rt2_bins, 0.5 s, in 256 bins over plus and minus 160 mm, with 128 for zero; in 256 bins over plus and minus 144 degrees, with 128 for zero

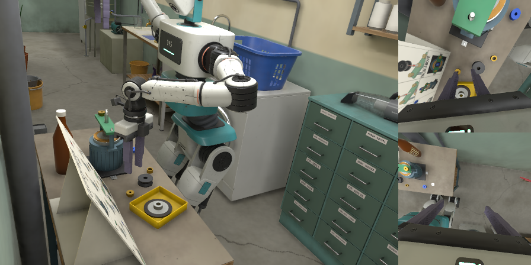R 340 -278 1206, 0 0 -100, 0 -100 0, 128. L 393 326 862, -1 0 -100, -84 -54 1, 40. Base. Camera 699 1192 1432, -47 -77 -43, -87 48 11

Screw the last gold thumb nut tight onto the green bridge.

0 128 128 128 128 128 128 0 141 149 89 128 128 134 175 128 128 128
